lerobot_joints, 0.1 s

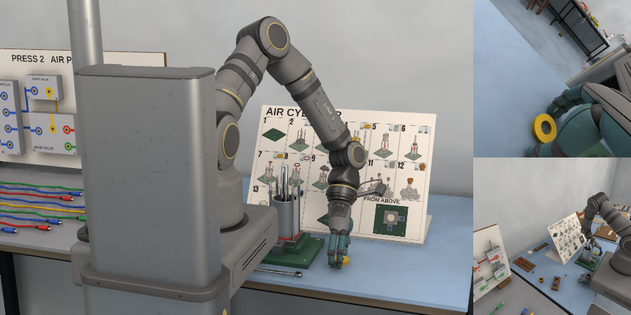R joints 6 49 -29 112 3 56 146, 261 -208 812, 0 0 -100, -100 0 0, 52, tips 13 7 104, 18 72 105, 3 71 105. Torso joints 582. Base. Camera -1058 -495 1414, 90 35 -27, 36 -93 -2
{"j1.pos": 6.3, "j2.pos": 48.8, "j3.pos": -28.6, "j4.pos": 111.8, "j5.pos": 3.0, "j6.pos": 56.0, "j7.pos": 145.5, "grip.pos": 64, "thumb_x.pos": 12.8, "thumb_y.pos": 7.2, "thumb_z.pos": 104.4, "index_x.pos": 17.6, "index_y.pos": 71.7, "index_z.pos": 105.4, "middle_x.pos": 3.3, "middle_y.pos": 71.4, "middle_z.pos": 105.0, "t1.pos": 582.5, "forward.pos": 0.0, "left.pos": 0.0, "turn_left.pos": 0.0}

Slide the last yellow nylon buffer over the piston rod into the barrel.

{"j1.pos": 6.3, "j2.pos": 48.8, "j3.pos": -28.5, "j4.pos": 111.9, "j5.pos": 3.1, "j6.pos": 55.7, "j7.pos": 145.5, "grip.pos": 51, "thumb_x.pos": 12.8, "thumb_y.pos": 13.3, "thumb_z.pos": 104.4, "index_x.pos": 17.6, "index_y.pos": 66.7, "index_z.pos": 105.4, "middle_x.pos": 3.3, "middle_y.pos": 66.4, "middle_z.pos": 105.0, "t1.pos": 582.3, "forward.pos": 0.0, "left.pos": 0.0, "turn_left.pos": 0.0}
